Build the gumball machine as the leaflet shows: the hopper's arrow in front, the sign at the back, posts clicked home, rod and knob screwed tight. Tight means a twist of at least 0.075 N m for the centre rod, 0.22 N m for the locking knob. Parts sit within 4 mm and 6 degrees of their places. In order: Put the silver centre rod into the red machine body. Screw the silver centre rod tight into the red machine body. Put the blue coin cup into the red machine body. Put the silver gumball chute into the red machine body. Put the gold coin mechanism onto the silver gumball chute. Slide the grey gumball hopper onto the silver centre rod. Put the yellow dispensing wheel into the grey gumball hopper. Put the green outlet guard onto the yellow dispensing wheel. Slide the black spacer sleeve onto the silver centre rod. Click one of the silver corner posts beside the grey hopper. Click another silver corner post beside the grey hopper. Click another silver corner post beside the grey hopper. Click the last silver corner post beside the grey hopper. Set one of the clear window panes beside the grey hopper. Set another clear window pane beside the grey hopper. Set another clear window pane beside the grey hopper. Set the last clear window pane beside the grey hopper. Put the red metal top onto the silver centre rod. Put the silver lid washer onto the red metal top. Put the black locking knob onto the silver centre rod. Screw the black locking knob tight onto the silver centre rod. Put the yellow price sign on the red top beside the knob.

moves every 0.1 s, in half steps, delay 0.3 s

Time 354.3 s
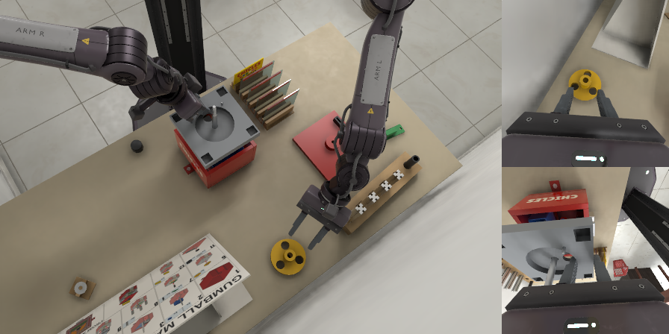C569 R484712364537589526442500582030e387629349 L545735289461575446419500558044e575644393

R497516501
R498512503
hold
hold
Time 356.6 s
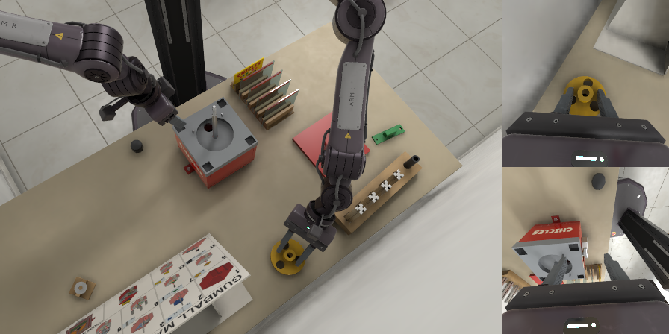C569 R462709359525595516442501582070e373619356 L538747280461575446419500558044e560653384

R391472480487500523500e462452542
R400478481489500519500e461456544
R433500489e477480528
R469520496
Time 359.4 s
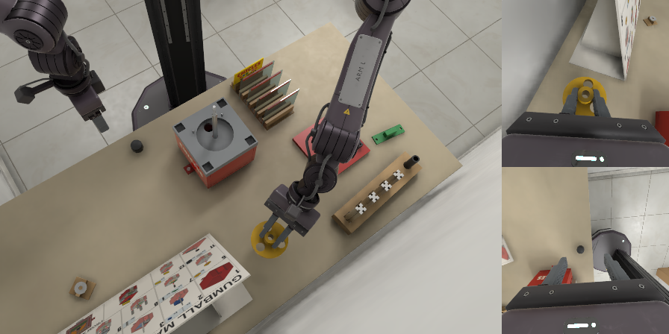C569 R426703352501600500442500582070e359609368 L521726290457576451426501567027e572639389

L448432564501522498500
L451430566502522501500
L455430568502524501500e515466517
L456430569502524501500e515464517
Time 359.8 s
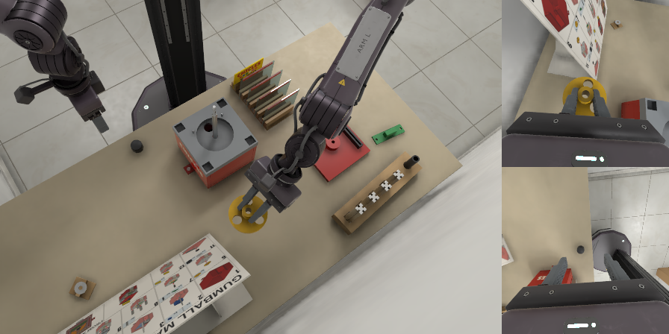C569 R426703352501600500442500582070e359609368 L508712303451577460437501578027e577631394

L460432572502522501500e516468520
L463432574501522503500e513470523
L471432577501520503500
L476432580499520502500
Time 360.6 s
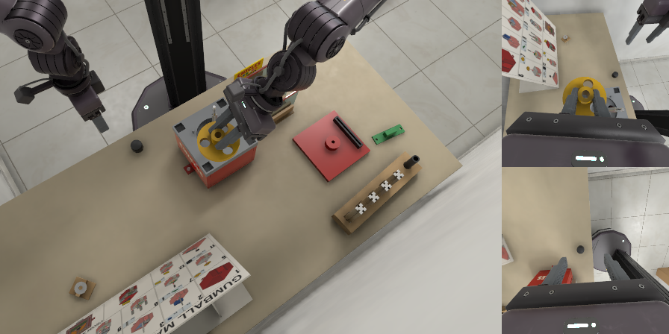C569 R426703352501600500442501582070e359609368 L493682335439576477465501594027e585619407

L496510550501506503500e511504524
L499526519
L499520502
hold
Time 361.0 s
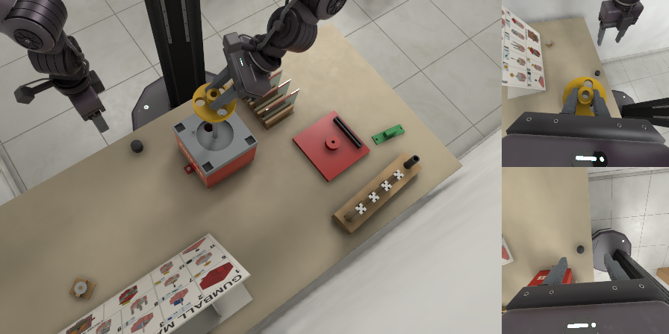C569 R426703352501600500442501582070e359609368 L491678351436575482473500596027e589619416

hold
hold
L499506504
L501516503
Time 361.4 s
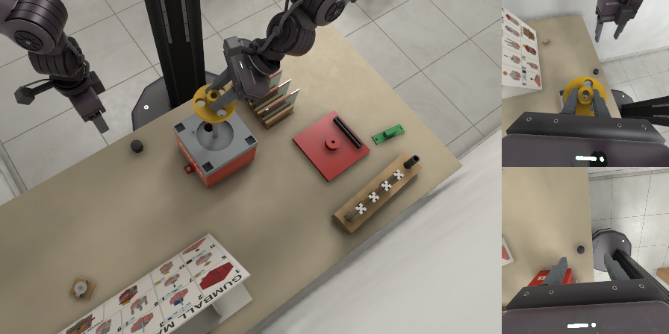C569 R426704351500600500442500582070e359609368 L491681351436575483473499596027e589620416

L500526500
L500532500497500501500
L501530503
L501524503
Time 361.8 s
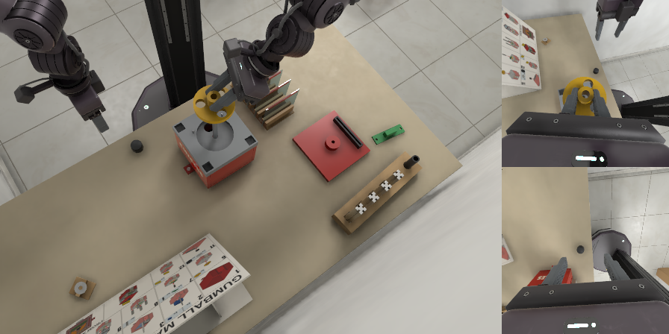C569 R426703352500600500442501582070e359609368 L491684351436575482473500596027e589621415

hold
hold
hold
hold
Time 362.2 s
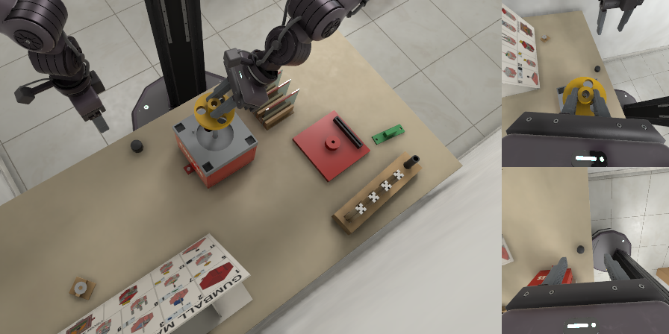C569 R426703352500600500442500582070e359609368 L491690351436575482473500596027e589623415

L501500503
hold
L499504502
L499508502
L499512502
L499512502
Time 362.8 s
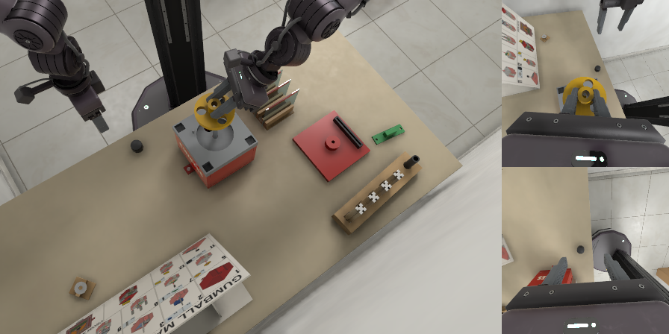C569 R426703352500600500442501582070e359609368 L491690351436575482473501596027e589624415

L501508503
hold
hold
hold
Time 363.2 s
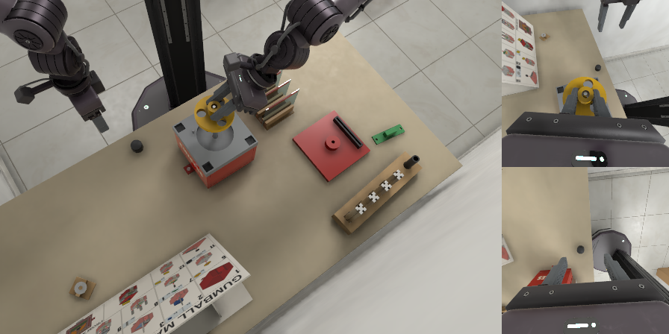C569 R426703352500600500442501582070e359609368 L491692350436575482473500596027e589624414

L499512502
L499530502
L499550502
L501560503e496516485
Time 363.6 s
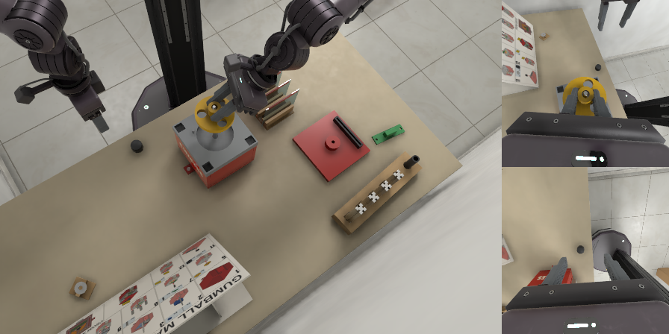C569 R426703352500600500442501582070e359609368 L491694351436575482473501596027e589625414

L499566504e493518481
L501564503e492524483
L501554503e493522486
L499540502e493514486
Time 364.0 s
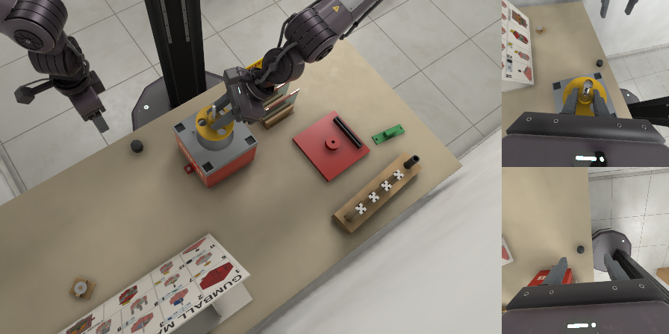C569 R426703352500600500442501582070e359609368 L491707350436575482473500596027e588629411

L499528502
L499516504
L501506503
hold
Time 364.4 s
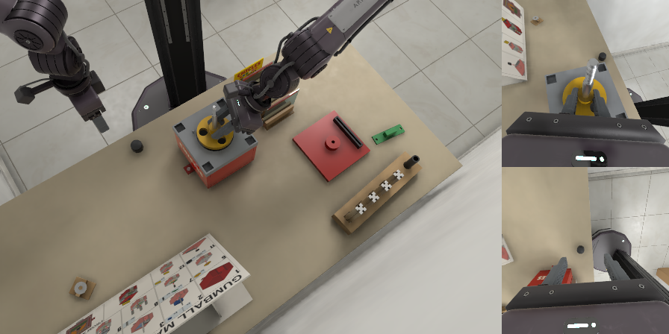C569 R426704352500600500442500582070e359609368 L491717350436575482473500596027e587633409

hold
L499506502
L499512502
L501508503
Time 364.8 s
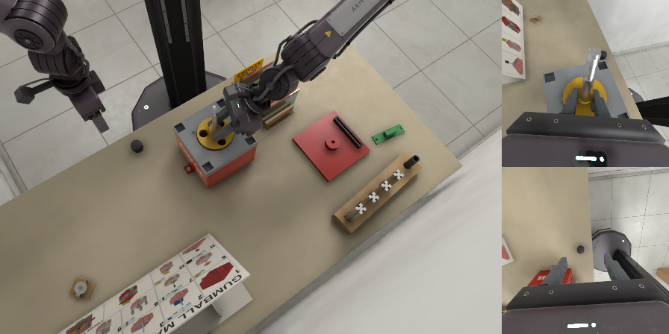C569 R426703352500600500442501582070e359609368 L491718351436575482473501596027e587633409

L501502503
hold
hold
L501500503500500500511
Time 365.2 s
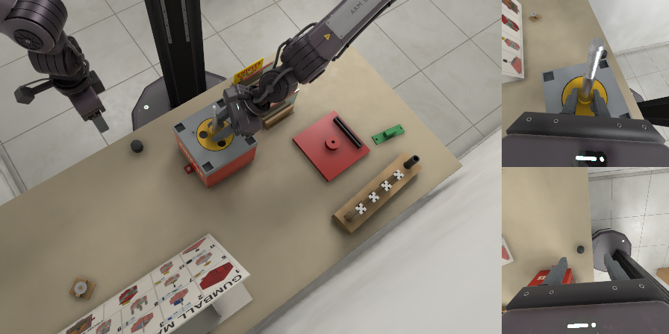C569 R426703352500600500442501582070e359609368 L491720351436575482473500596027e586634408

hold
hold
hold
hold
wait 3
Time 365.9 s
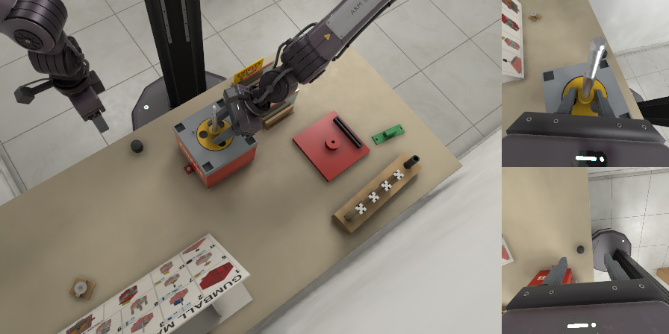C569 R426703352500600500442500582070e359609368 L491720350436575482473500596038e586634408

L507490504
L516478508500500500514
L528468509
L541468511498502499500
L567486516491506492500
L590508519484512484500
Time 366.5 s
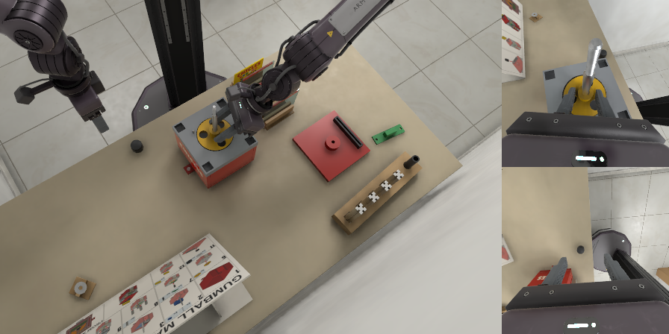C569 R426704352501600500442500582070e359609368 L494717351436575482473500596038e588632413

L601518522481518478500
L605518522478522471500e512488558
L605518522474526466500
R499500502 L604518521473530465500
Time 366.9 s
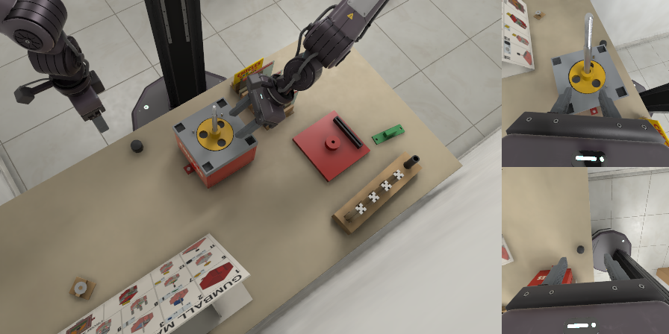C569 R426703352501600500442501582070e359609368 L510715355441578479480510597052e593630427

L604518521477530463500
L602516520478530461500
L599514518478532461500
L596514518481534461500
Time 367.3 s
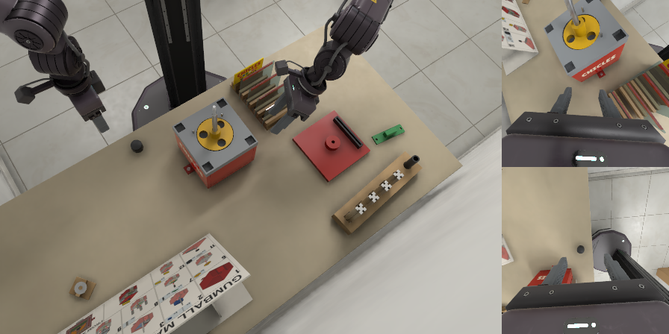C569 R426704352500600500442501582070e359609368 L534720360457587474505531595052e594630441

L596516518483534460500
L596514518484534458500
L598512519487534458500
L599512521489532459500e488508540
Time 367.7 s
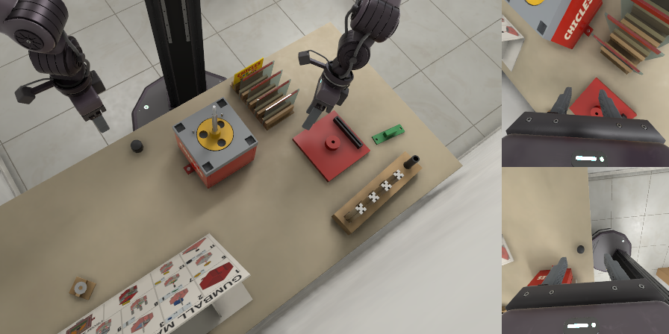C569 R426703352500600500442501582070e359609368 L556723364477592469538538584052e593631453

L602514520492532458500e491510539
L605514519492532458500
L604514521495532461500
L603516523497528462500
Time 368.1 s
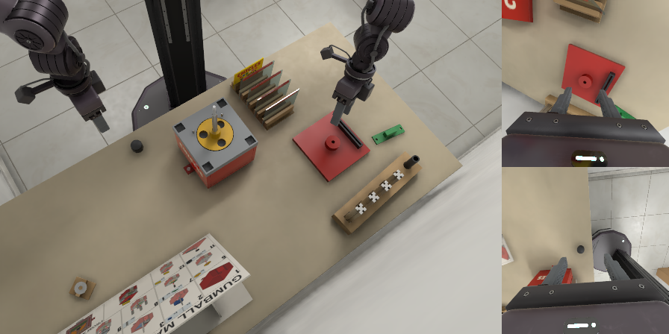C569 R426703352500600500442500582070e359609368 L578726368497593463568528567052e591632463

L599520521497522469500
L589524518499516476500
L558528507500510486500
L524528497
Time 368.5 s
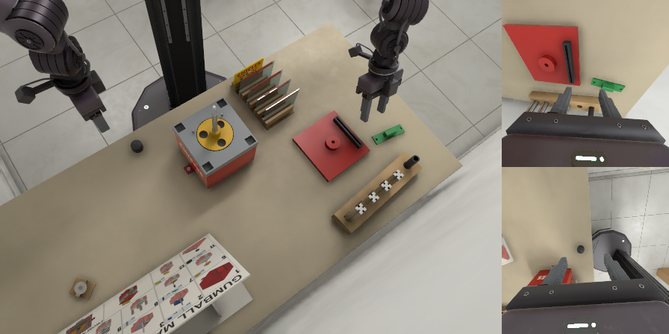C569 R427703352500600500442501582070e359609368 L602730373515590459587507549052e589632468

L505516496
hold
hold
hold
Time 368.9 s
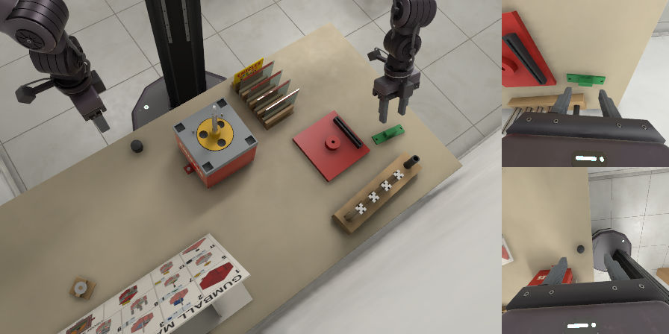C569 R427703352500600500442500582070e359609368 L613737374520588458590500543052e591631464

L499498502
hold
L499504497
L503516492
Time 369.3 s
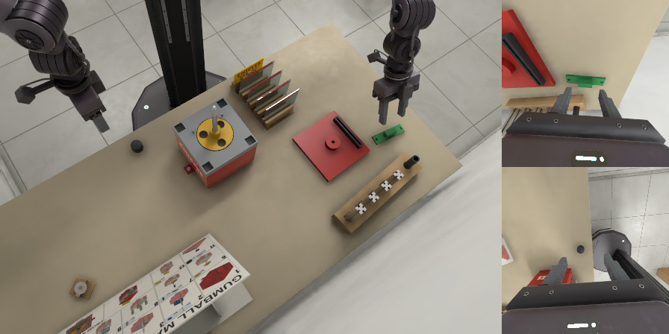C569 R426703352500600500442501582070e359609368 L613737374520588458590500543052e591631464

L506530484
L509540479
L508538481
L504528486
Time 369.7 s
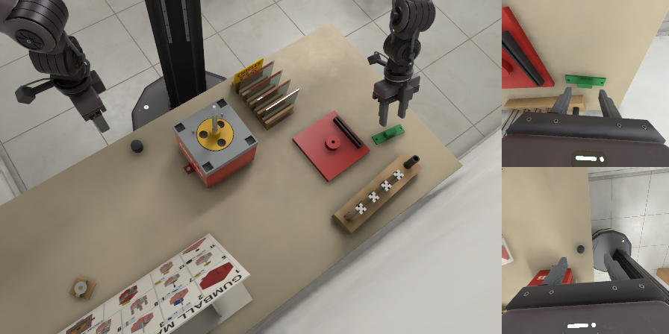C569 R427703352500600500442501582070e359609368 L614740372520588458590500543052e592631459

L502516494500500500500
hold
hold
L497496501500500500460
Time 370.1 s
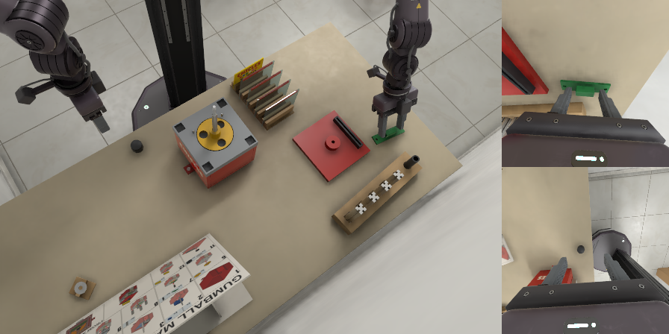C569 R427704351500600500442500582070e359609368 L616748368520588458590500543052e594632450

L497498501500500500460
L497498501500500500460
hold
L499496502500500500460
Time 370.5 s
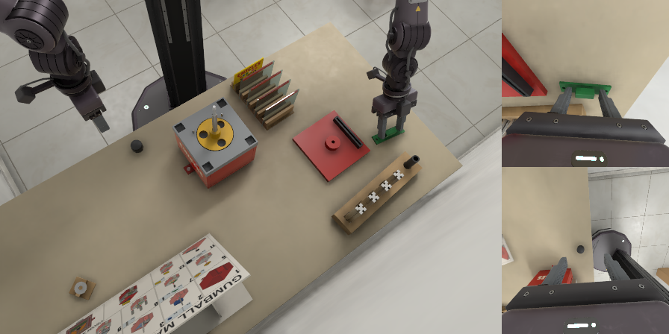C569 R427703352500600500442501582070e359609368 L616748368520588458590500543052e594632450

L499496502500500500464
hold
hold
hold
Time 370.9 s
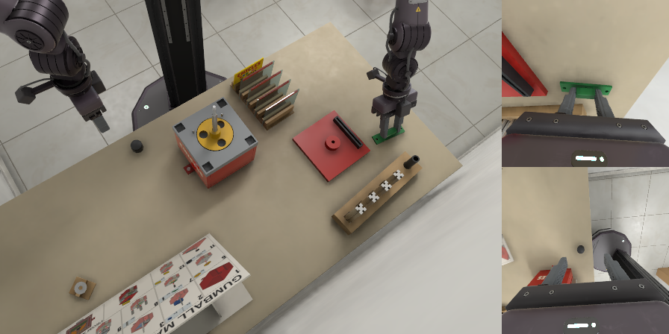C569 R427703352500600500442500582070e359609368 L616748368520589458590500543035e594632450

hold
hold
hold
L497498501
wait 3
L493482500
L485466497
L463452487
L437444475
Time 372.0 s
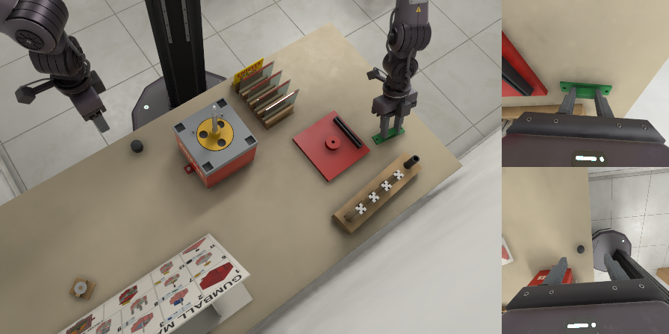C569 R427703352500600500442500582070e359609368 L616748368520589458590500543035e593632451

L423442468500498500500
L415444465
L412446466500498500500
L412446470500496500500
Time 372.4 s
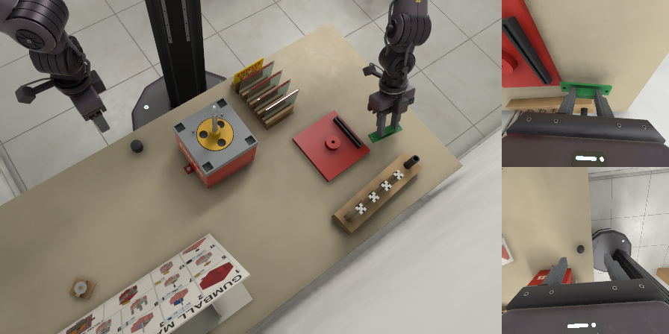C569 R427703352500600500442500582070e359609368 L606737364520589458590500544035e593631455

L410444473
L407444477500498500500
L407446481500496500500
L407446484
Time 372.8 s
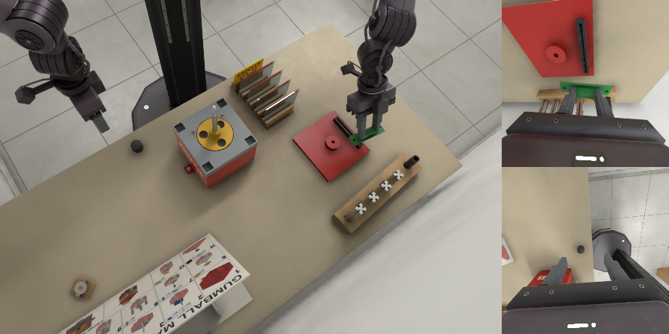C569 R427704352500600500442500582070e359609368 L587725356521588458589500546035e594631449

L408446487502496501500
L407444491
L406444493500496500500
L405446494500496500500e472468390
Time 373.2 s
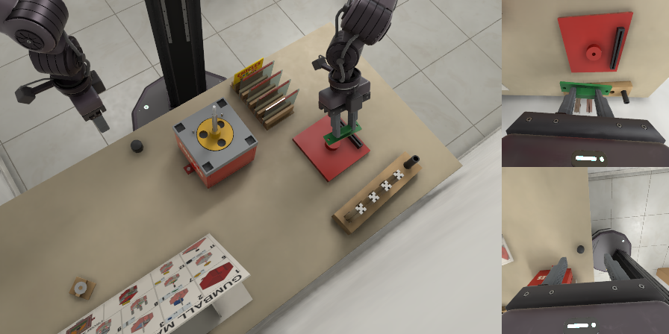C569 R426703352500600500442500582070e359609368 L567713351522588459588501548035e594629436

L404444496500496500500e457444385
L407444498502496501500e441418394
L408444501502496501500e428404406
L407444506500496500500e413400418
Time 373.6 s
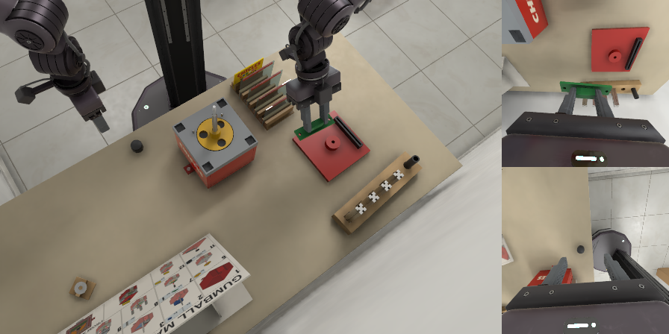C569 R427703352500600500442500582070e359609368 L546701349523588459587501550035e588621413

L407446510500496500500e402398435
L406446512502496501500e396396457
L407446517502496501500e392398478
L406448522e390404496
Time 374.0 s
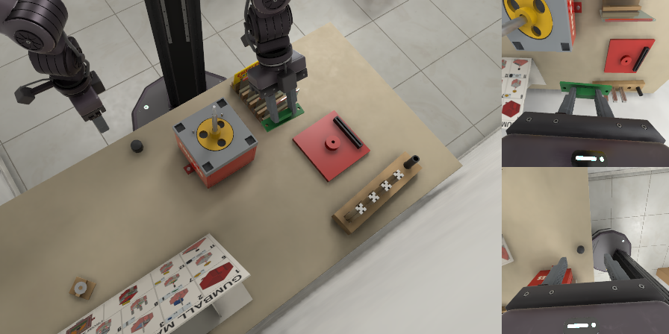C569 R426703351500600500442500582070e359609368 L525689349524588460585500552035e570599395

L404460525500498500500e385416507
L406480526500496500500e380434511
L422526523e390470492
L443568517501498503500e407514462
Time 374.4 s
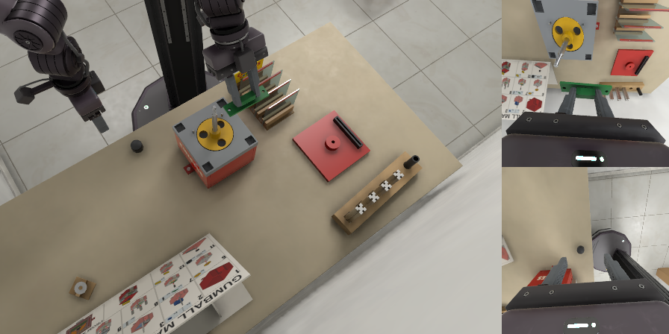C569 R426704352500600500442500582070e359609368 L504677352526588461584500555035e545577393

L467594509501498503500e430544443
L488604504e447562438
L499604504499498502500e461574440
L501596506
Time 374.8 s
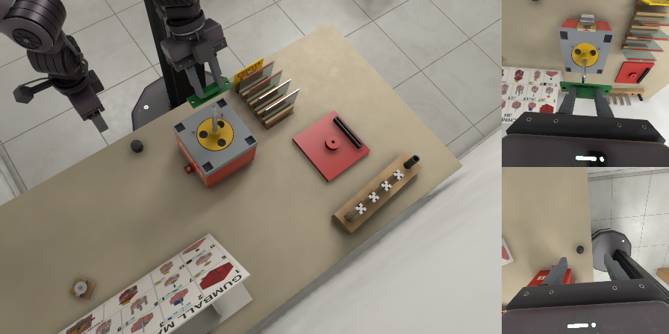C569 R426704352501600500442501582070e359609368 L488686357527588462582500557035e523577387

L501572506
L499546504e489544476
L501522503e501528484
L503506502e502512494
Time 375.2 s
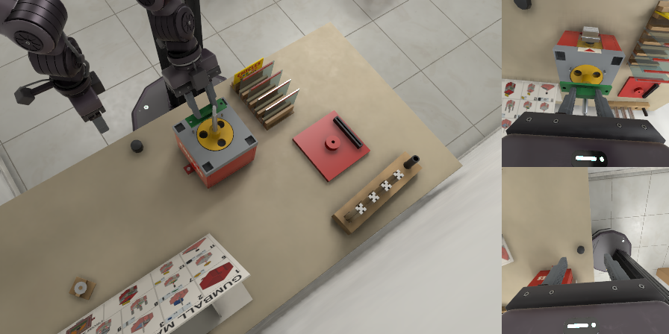C569 R426704351501600500442500582070e359609368 L488708357527589462581500558035e515591376

hold
hold
hold
hold
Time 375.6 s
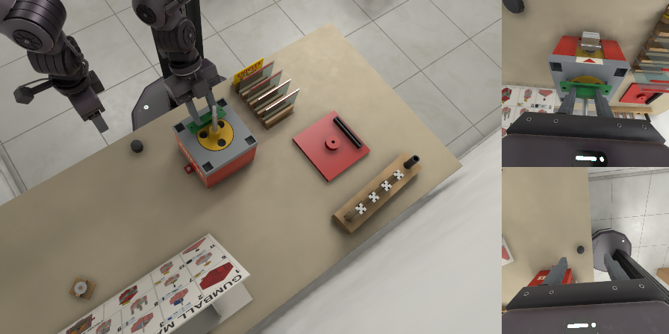C569 R426704351501600500442501582070e359609368 L488713357527589462582500558035e515595374

L503498502
hold
L503500502
hold
hold
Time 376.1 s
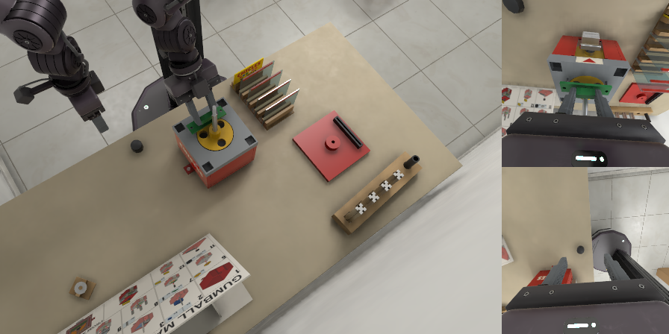C569 R426704352501600500442501582070e359609368 L488713357527589462582500558035e515595374

hold
L502506504
L502514504
L501518503e499520490
L502516501e505526489
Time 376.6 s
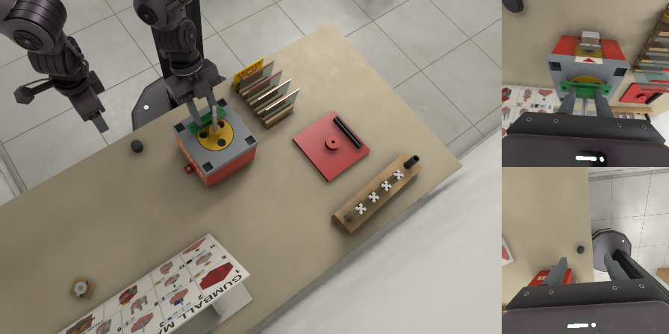C569 R426704352501600500442501582070e359609368 L488713357527589462582500558035e515595374

L503514502e508526488
L502512504e509524489
L502508504
hold
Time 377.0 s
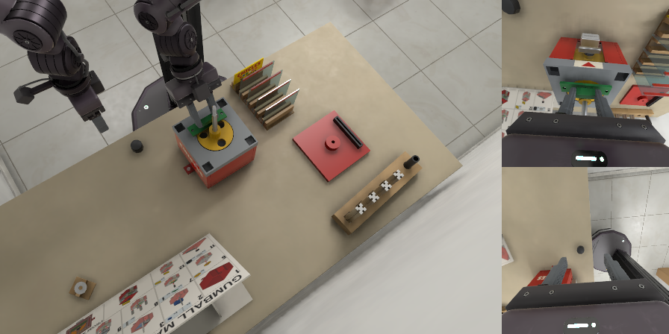C569 R426704352501600500442501582070e359609368 L488717357527589462582500558035e516600372

hold
L501502503500500500511
hold
hold
